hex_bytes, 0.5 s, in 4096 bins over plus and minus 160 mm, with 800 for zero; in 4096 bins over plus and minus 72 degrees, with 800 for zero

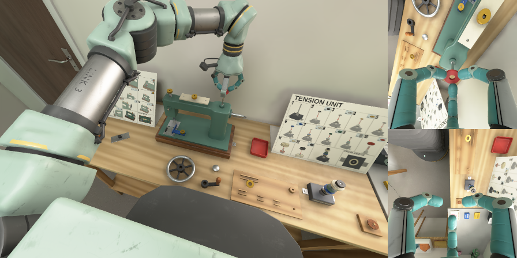R 410 298 97, 0 100 0, 72 0 69, 40, tips 0 -28 133, 24 14 133, -24 14 133. L 118 370 488, 0 100 0, -69 0 73, 25, tips 0 20 133, 18 -10 132, -18 -9 132. Base. Head 16 51. Camera 695, 0 77 63, 100 0 0

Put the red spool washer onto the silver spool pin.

800800800800800800B768008008008008008008008008007F680089D800800800ED3800800800800800800800800800800800800800800
